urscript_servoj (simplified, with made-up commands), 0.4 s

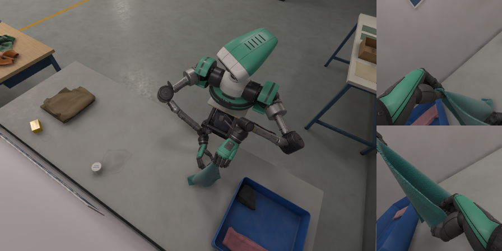R joints 91 28 -119 114 162 57 9, 493 99 87, 31 89 -34, 94 -33 0, 39, tips 15 20 124, 21 74 125, 4 75 125, -13 74 122, -27 78 110. L joints 88 46 -55 112 54 -84 46, 565 130 322, 27 -4 -96, -95 16 -27, 0, tips 15 -41 126, 20 -55 127, 2 -50 127, -13 -47 121, -28 -49 110. Torso joints 240. Base. Camera 978 168 1161, -51 -25 -82, -50 86 5
right: servoj([1.5916, 0.4865, -2.0794, 1.9853, 2.8306, 0.9874, 0.1607])
right: rq_move(152)
right: set_thumb([0.015, 0.020, 0.124])
right: set_index([0.021, 0.074, 0.125])
right: set_middle([0.004, 0.075, 0.125])
right: set_ring([-0.013, 0.074, 0.122])
right: set_little([-0.027, 0.078, 0.110])
left: servoj([1.5405, 0.8055, -0.9519, 1.9480, 0.9339, -1.4666, 0.8017])
left: rq_move(255)
left: set_thumb([0.015, -0.041, 0.126])
left: set_index([0.020, -0.055, 0.127])
left: set_middle([0.002, -0.050, 0.127])
left: set_ring([-0.013, -0.047, 0.121])
left: set_little([-0.028, -0.049, 0.110])
set_torso([0.240])
set_base([0.000, 0.000, 0.0000])

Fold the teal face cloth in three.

right: servoj([1.5736, 0.4376, -2.0620, 1.9453, 2.8494, 0.9961, 0.1503])
right: rq_move(177)
right: set_thumb([0.015, 0.026, 0.124])
right: set_index([0.021, 0.070, 0.125])
right: set_middle([0.004, 0.070, 0.126])
right: set_ring([-0.013, 0.068, 0.122])
right: set_little([-0.027, 0.070, 0.110])
left: set_thumb([0.017, -0.064, 0.117])
left: set_index([0.019, -0.040, 0.121])
left: set_middle([0.004, -0.041, 0.122])
left: set_ring([-0.013, -0.046, 0.121])
set_base([0.000, 0.000, 0.0002])
